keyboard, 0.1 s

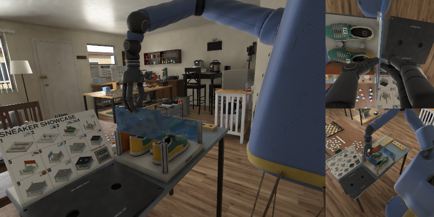R -132 171 769, -2 100 -7, -58 -7 -81, 0, tips 0 -11 176, 15 9 177, -15 9 178. Base. Camera 476, -1 23 97, 100 4 0

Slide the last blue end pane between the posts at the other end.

> f1 w1
